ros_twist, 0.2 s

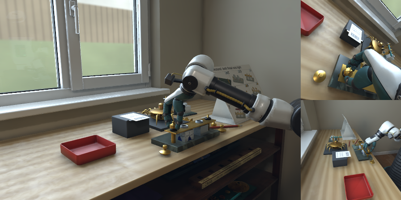R 564 -287 86, 1 0 -100, 79 -62 1, 20, tips 15 29 124, 24 64 126, 6 63 124, -10 40 65, -21 39 58. Base. Camera 384 495 317, 32 -93 -18, -95 -32 -2

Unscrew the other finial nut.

twist: {linear: {x: 0.003, y: 0.003, z: -0.001}, angular: {x: 0.01, y: 0.01, z: 0.83}}
gripper: {position: 0.005}
thumb: {thumb_x: -0.004, thumb_y: -0.021, thumb_z: 0.000}
index: {index_x: -0.001, index_y: 0.009, index_z: -0.001}
middle: {middle_x: 0.000, middle_y: 0.008, middle_z: 0.004}
ring: {ring_x: 0.000, ring_y: 0.000, ring_z: -0.006}
little: {little_x: 0.000, little_y: 0.005, little_z: -0.006}
cmd_vel: {linear: {x: 0.000, y: 0.000}, angular: {z: 0.00}}
